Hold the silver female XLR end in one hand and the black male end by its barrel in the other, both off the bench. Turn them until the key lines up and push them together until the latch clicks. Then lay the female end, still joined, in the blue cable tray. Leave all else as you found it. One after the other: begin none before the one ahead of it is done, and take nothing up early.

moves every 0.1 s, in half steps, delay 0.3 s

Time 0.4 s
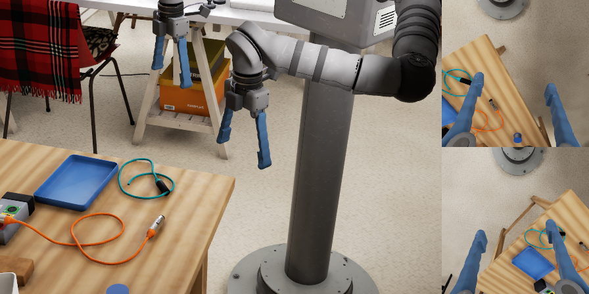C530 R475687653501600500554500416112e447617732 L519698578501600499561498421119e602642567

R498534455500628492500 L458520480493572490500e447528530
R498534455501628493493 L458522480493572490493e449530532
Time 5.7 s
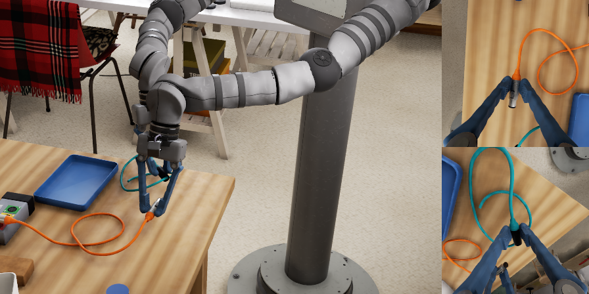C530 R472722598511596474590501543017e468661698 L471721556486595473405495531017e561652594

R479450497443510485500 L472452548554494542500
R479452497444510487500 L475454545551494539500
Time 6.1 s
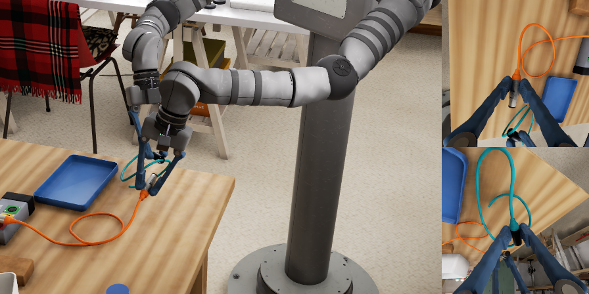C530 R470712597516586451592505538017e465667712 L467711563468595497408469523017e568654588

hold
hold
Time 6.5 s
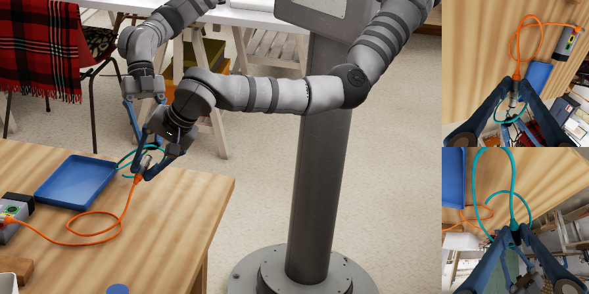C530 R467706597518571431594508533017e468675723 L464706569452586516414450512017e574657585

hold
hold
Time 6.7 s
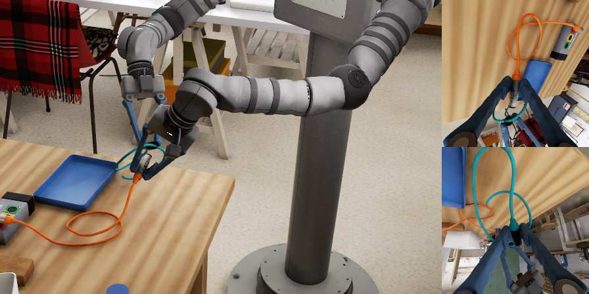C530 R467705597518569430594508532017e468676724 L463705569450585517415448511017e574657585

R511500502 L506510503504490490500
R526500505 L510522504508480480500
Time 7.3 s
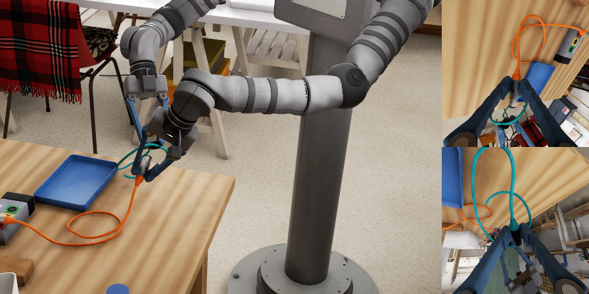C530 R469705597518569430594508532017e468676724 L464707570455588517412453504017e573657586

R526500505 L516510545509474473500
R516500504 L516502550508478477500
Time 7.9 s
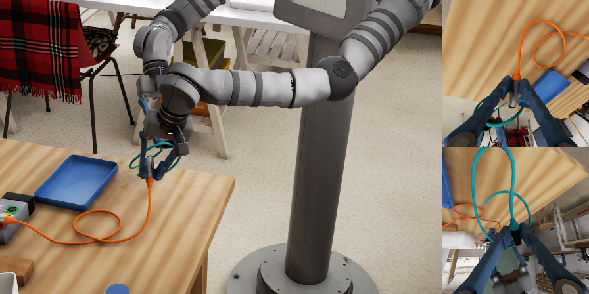C530 R476705599517569430594509532017e469678726 L468712576471594516406474480017e567654589

L498480523
L499490513
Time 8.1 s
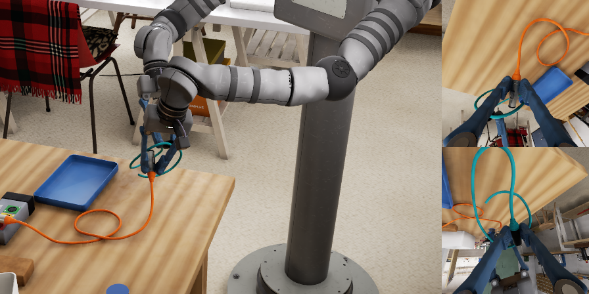C530 R476705599518569430594508532017e470678726 L468710581473595516405477477017e567654589

hold
hold
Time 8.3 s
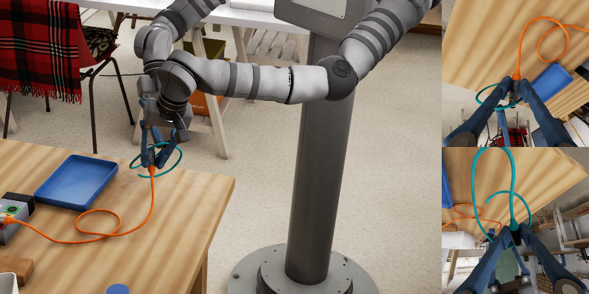C530 R476705599518569430594508532017e470678726 L468708584473595516405478477017e567654589

hold
hold
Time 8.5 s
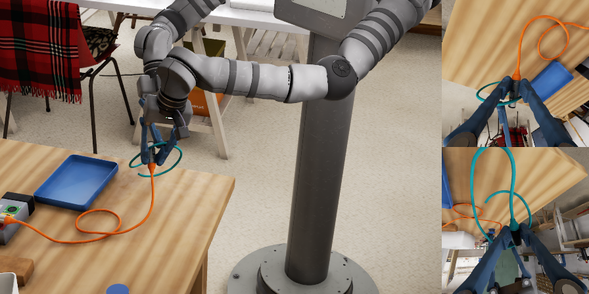C530 R476705599518569430594508532017e470678726 L468707584474595516405478477017e567654589

hold
L503486494
L507474487
L508462480
L509460478
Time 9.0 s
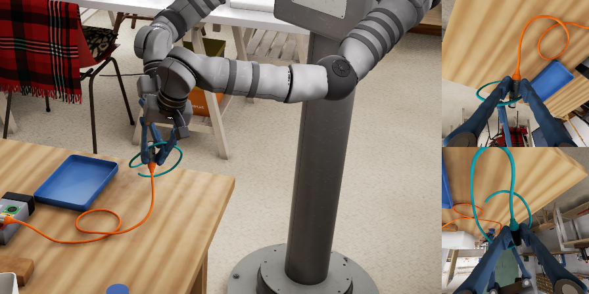C530 R476705599518569430594508532017e470678726 L468707585474595516405478477017e567654589

L508458480
R500500500 L508458480
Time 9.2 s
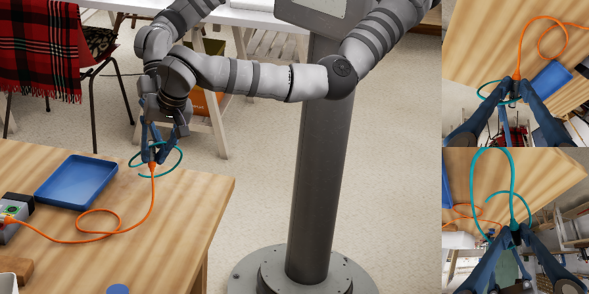C530 R476705599518569430594508532017e470678726 L469705584474595516405478477017e568653588

L509458478
L509456478
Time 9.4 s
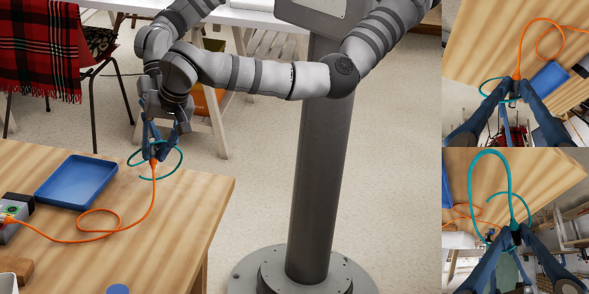C530 R476705599518569430594508532017e470678726 L469702582473595516405478477017e568652587

L509456478
L508460480
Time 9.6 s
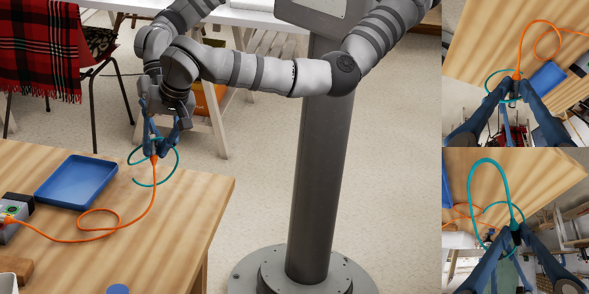C530 R476705599518569430594508532017e470678726 L470699581474595516405478477017e568650586

L505470486
hold
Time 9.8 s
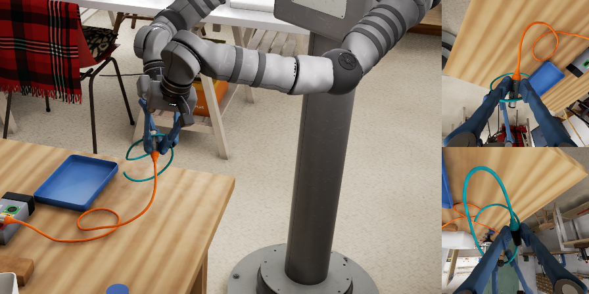C530 R476705599518569430594508532017e470678726 L471695579473595516405478477017e569648585

hold
hold
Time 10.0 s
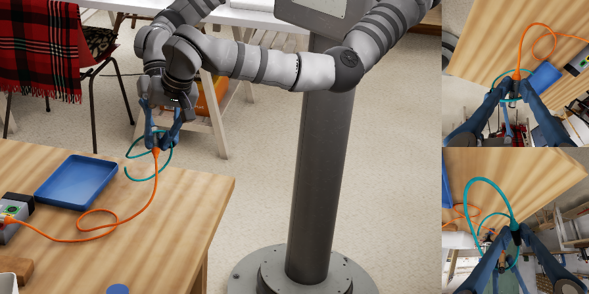C530 R476705599518569430594508532017e470678726 L471692577473595516405478477017e569646584

hold
hold
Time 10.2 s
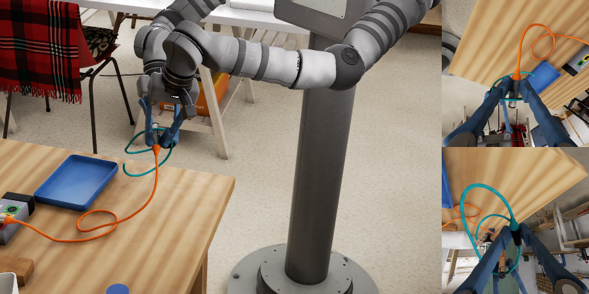C530 R476705599518569430594508532017e470678726 L472690576473595516405478477017e569645584

hold
hold
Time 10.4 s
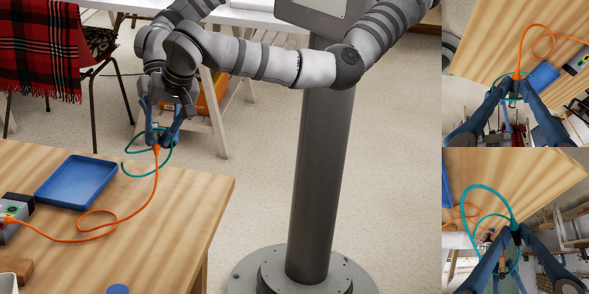C530 R476705599518569430594508532017e470678726 L472690576474595516405478477017e569645584

hold
hold
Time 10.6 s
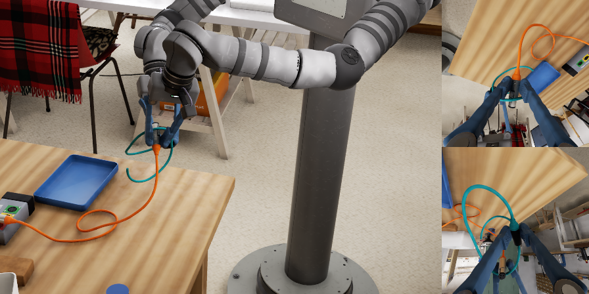C530 R476705599518569430594508532017e470678726 L472690576474595516405478477017e569645584

hold
hold
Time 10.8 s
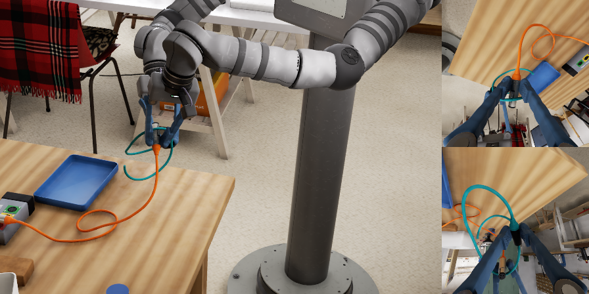C530 R476705599518569430594508532017e470678726 L472690576474595516405478477017e569645584

R496508507 L501486496
R493516513 L501472490
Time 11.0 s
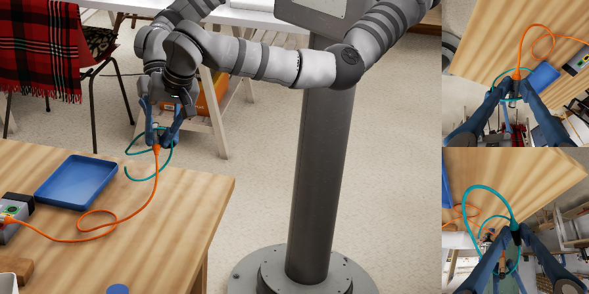C530 R476705599518569430594508532017e470678726 L472690576474595516405478477017e569645584

R491522519 L502460486
R489524520 L504456484
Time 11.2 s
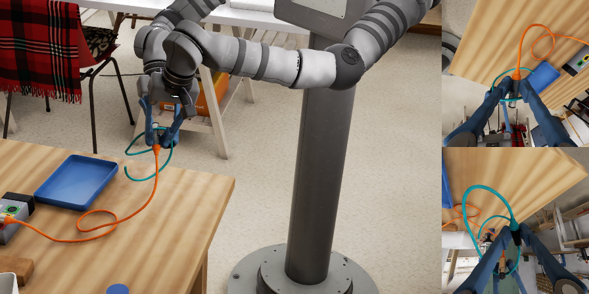C530 R476705599518569430594508532017e470678726 L472690576474595516405478477017e569645584

R488524519 L504456484
R488522519 L502460486
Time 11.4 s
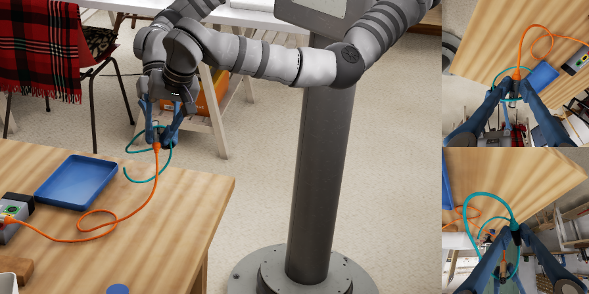C530 R476707600518569430594508532017e470679727 L472688575474595516405478477017e569644584

R492516514 L501470490
hold
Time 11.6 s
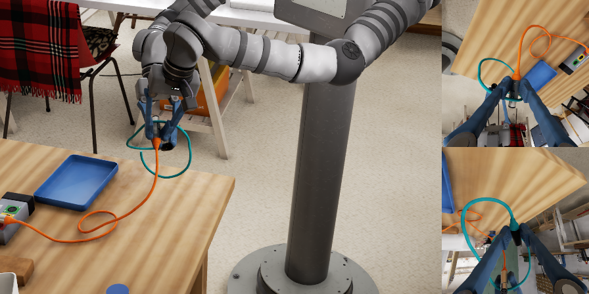C530 R475709601518569430594508532017e470679729 L472684574474595516405478477017e568642583

hold
hold
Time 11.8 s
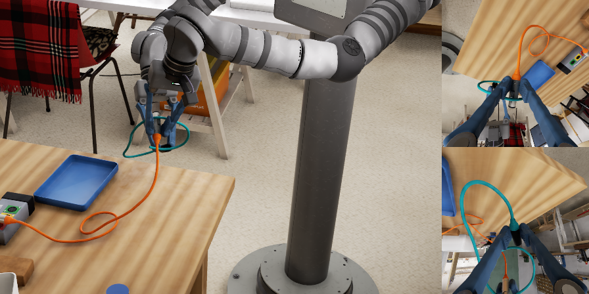C530 R474711603518569430594508532017e470680730 L472681573473595517405478477017e568640583

hold
hold
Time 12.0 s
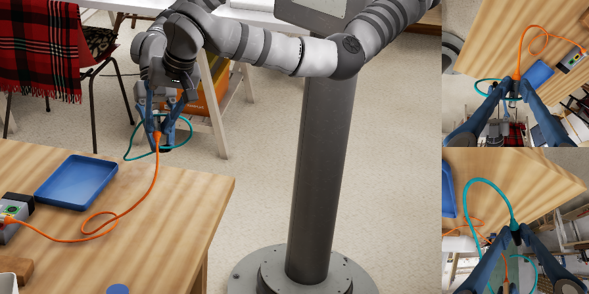C530 R473711604518569430594508532017e470680731 L472680572474595516405478477017e568639582

hold
hold
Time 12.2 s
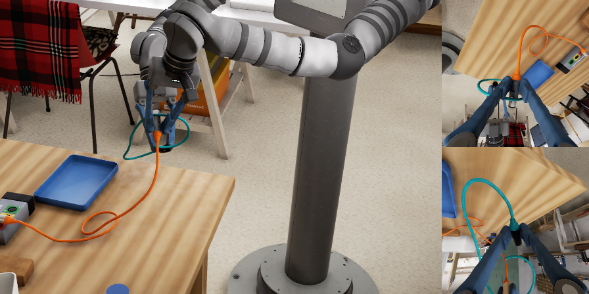C530 R473711604518569430594508532017e470680731 L472679572474595516405478477017e568638582

hold
hold
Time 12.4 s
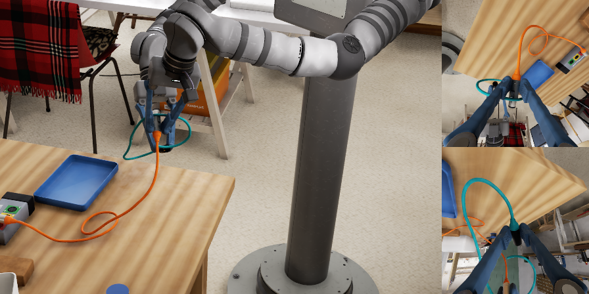C530 R473711604518569430594508532017e470680731 L472679572474595516405478477017e568638582

hold
hold
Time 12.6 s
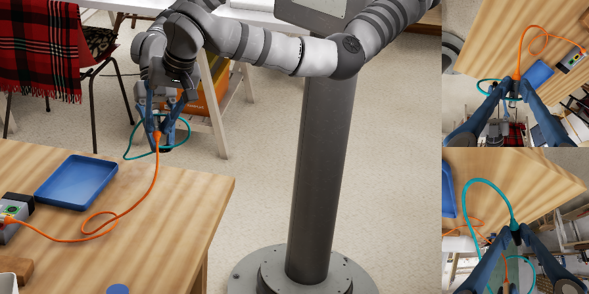C530 R473711604518569430594508532017e470680731 L472679572474595516405478477017e568638582

hold
L504528490480508498500
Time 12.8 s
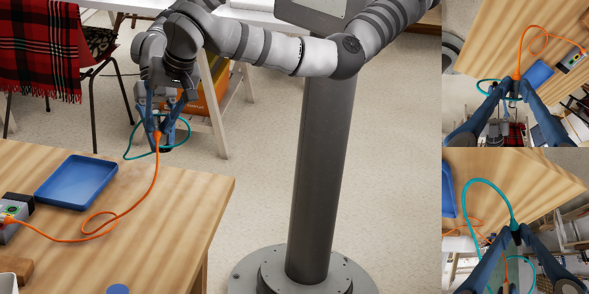C530 R473711604518569430594508532017e470680731 L472679572474595516405478477017e568638582

L508554480457516496500
L509578473442524495500
L510584468436526495500
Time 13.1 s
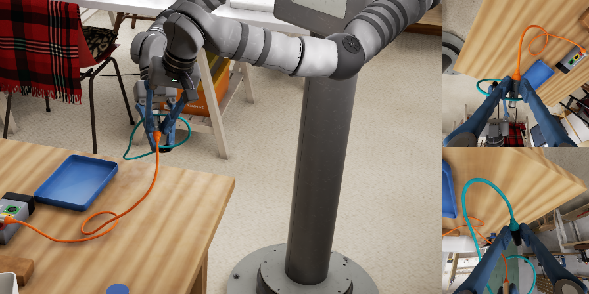C530 R473711604518569430594508532017e470680731 L472680572474595516405478477017e568638582

L509584467435526494500
L507582469435526494500
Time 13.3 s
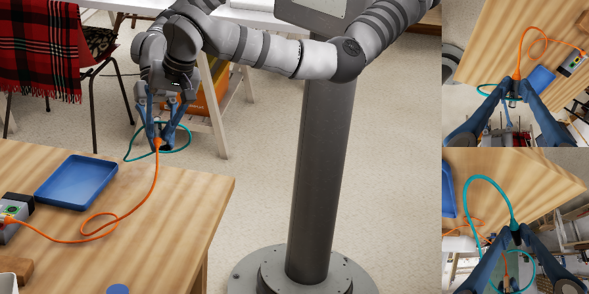C530 R473711604518569430594508532017e470680731 L473685570476597505404477485017e568640583

L506578464435528494500
L503572459433528496500
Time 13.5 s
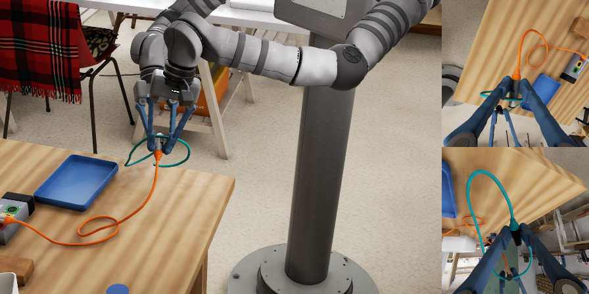C530 R473711604518569430594508532017e470680731 L474692568477597489403476496017e570644583

L501570455433528496500
L498566452433526496500
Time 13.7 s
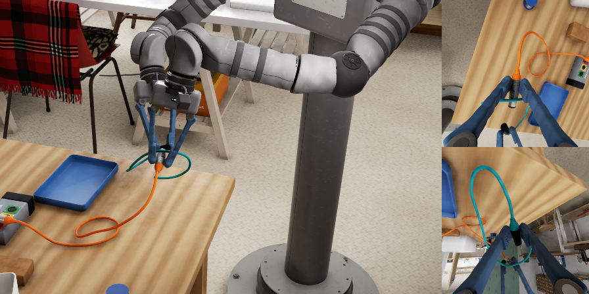C530 R473711604518569430594508532017e470680731 L474699565477594473403479508017e572649583

L495564452435528494500
L497560453437526494500
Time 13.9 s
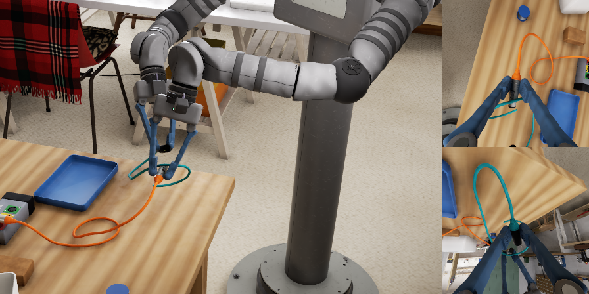C530 R473711604518569430594508532017e470680731 L475705561476587457403483519017e573652584

L497542468455520496500
hold
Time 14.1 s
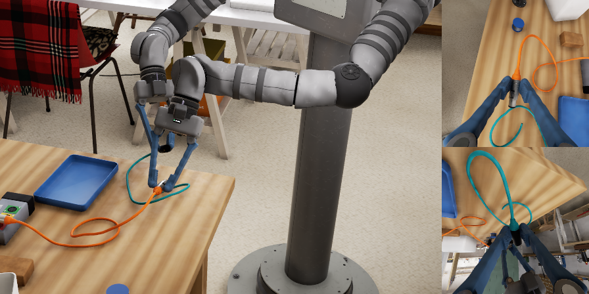C530 R473711604518569430594508532017e470680731 L475710557474578444405489529017e575656584

hold
hold
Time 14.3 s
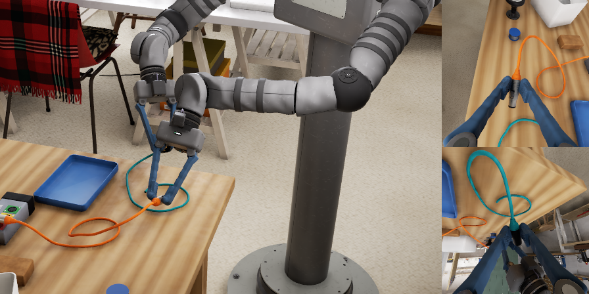C530 R473711604518569430594508532017e470680731 L474715553471568433407497537017e575659585

hold
hold
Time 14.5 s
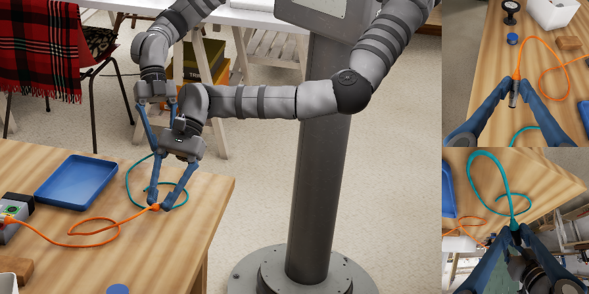C530 R473711604518569430594508532017e470680731 L474717552469564429408500540017e576660586

R500498497497498503500 L500494511517500508500
R501496493497496506500 L501486523535500516500e530484471
R502492491496496507500 L501480531550500522500
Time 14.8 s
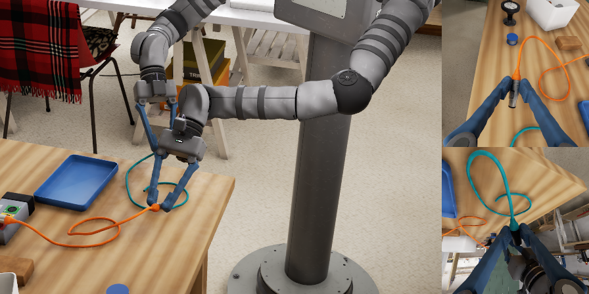C530 R473711604518569430594508532017e470680731 L474717552469563429409500540017e576660586

R504492490495496509500 L501476534556500522500
R504490490495494509500 L501476537558500523500
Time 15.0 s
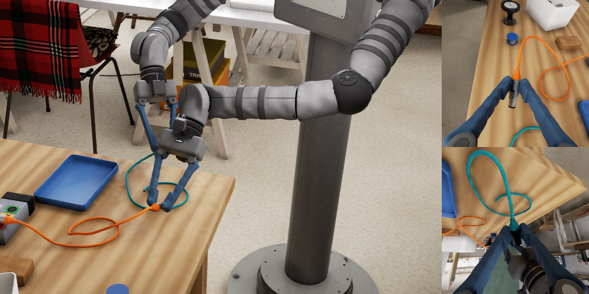C530 R473711604518569430594509532017e470680731 L474717553468564430409499540017e576660586

R504492490495494509500 L502476540558500523500
R504492490495494509500 L502476540558502523500
